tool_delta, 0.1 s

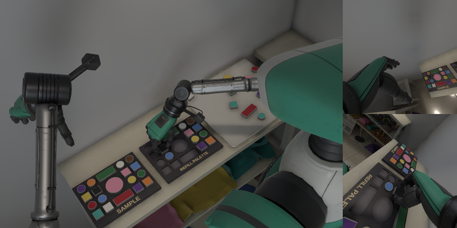R -103 1068 752, -2 100 1, -80 -1 -60, 12, tips 16 29 124, 15 66 125, 6 45 62, -10 43 55, -22 42 51. L -295 627 506, 0 100 0, 74 0 -67, 96, tips 15 12 123, 21 -106 124, 4 -106 125, -13 -107 122, -28 -104 102. Base. Camera 1096, -5 77 64, 100 7 0

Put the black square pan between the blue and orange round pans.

R501499501500500500488t501510497i502490498m500500500r500500500l501499501 L500500500 B500500500
